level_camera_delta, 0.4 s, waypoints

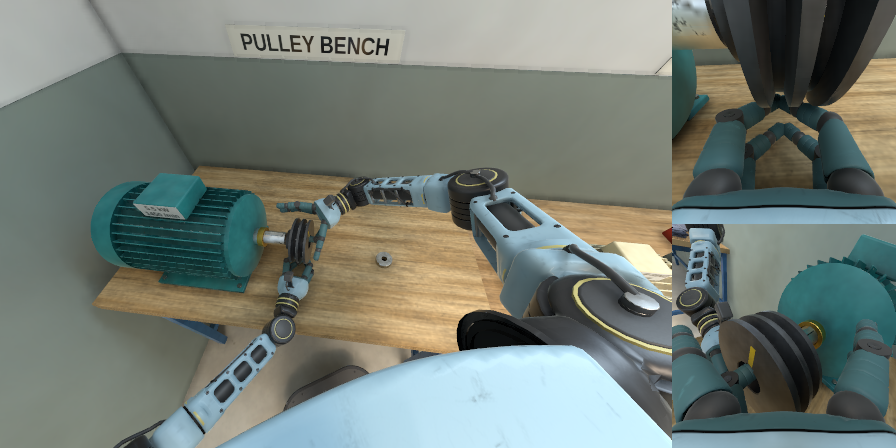R -111 496 355, -84 19 -52, -55 -32 77, 112, tips 19 -93 114, 19 80 125, -19 81 123, -19 -14 124. L -104 617 343, 17 10 98, 98 3 -17, 0, tips 18 1 129, 19 -9 131, -19 -5 130, -19 5 130. Base. Head -22 52. Camera 1484, 0 79 61, 100 0 0

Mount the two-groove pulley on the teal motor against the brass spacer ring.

R498498499500500498500t500500500i500500500m500500500r500505499 L500495500500500499501t501483490i500532479m500529479r500470480 B500500500
